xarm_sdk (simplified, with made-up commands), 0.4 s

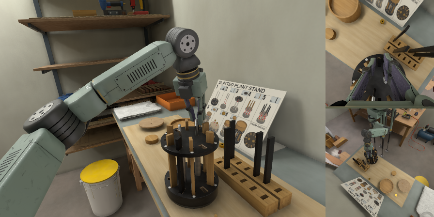R 688 418 1051, 24 21 -95, 66 -75 1, 20. Base. Camera 444 -100 1272, 23 92 -31, 96 -27 -9
arm.set_servo_cartesian([687.6, 418.1, 1050.7, 179.6, -18.5, 41.7])
arm.set_gripper_position(141)
base.move(0.0, 0.0, 0.0)

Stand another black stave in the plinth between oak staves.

arm.set_servo_cartesian([704.1, 394.2, 1065.8, 179.6, -20.3, 39.5])
arm.set_gripper_position(149)
base.move(0.1, 0.1, 0.0)
